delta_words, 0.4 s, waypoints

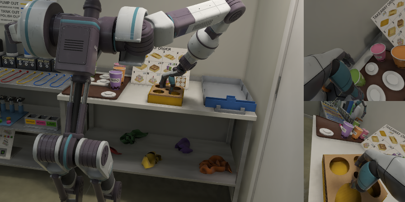R 134 598 1766, -6 100 0, -63 -4 78, 33, tips 21 33 153, 30 91 154, 6 81 155. L -408 445 2105, -1 100 1, -47 0 -88, 102, tips 21 4 153, 30 -119 155, 6 -119 154. Base. Camera 1452, 2 35 93, 100 -6 0

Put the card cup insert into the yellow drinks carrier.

R left 2 down 23 away 2 tipnear 2 tipright 1 close 15t500502500i500499500m500499500 L right 0t500499500i500500500m500500500 B500500500
